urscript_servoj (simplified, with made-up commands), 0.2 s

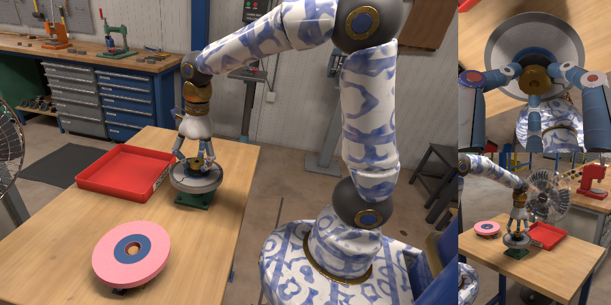R joints -11 12 -17 107 4 62 132, 462 -28 122, -1 0 -100, -76 -65 0, 38, tips 0 -27 146, 23 14 146, -25 14 146. Torso joints 495. Base. Camera 192 469 503, 29 -80 -52, -92 -38 8
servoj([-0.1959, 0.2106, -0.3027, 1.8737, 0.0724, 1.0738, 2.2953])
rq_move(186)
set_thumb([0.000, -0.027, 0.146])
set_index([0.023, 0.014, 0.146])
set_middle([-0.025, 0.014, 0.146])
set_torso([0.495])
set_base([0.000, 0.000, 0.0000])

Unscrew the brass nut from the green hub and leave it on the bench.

servoj([-0.1484, 0.2086, -0.2459, 1.8735, 0.0553, 1.0724, 1.8580])
rq_move(220)
set_thumb([0.000, -0.001, 0.132])
set_index([-0.010, -0.005, 0.124])
set_middle([0.010, -0.005, 0.123])
